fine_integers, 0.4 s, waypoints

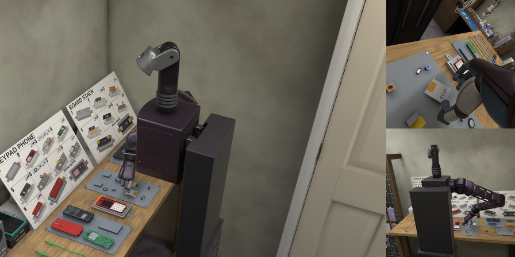R 257 -183 886, 3 1 -100, -28 96 0, 28, tips 13 11 91, 13 67 91, 5 37 63, -8 34 56, -18 33 50. Base. Camera -373 1086 2077, 25 -81 -53, -93 -34 9
25737,-18298,88614,-4422,30780,108,2768,1282,1148,9074,1309,6662,9116,500,3691,6250,-789,3397,5567,-1776,3303,4987,0,0,0

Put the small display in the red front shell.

24768,-18505,86084,-4413,30707,50,2795,1284,1127,9075,1298,6676,9119,501,3693,6261,-790,3397,5578,-1730,3297,4937,-5,-1,-1
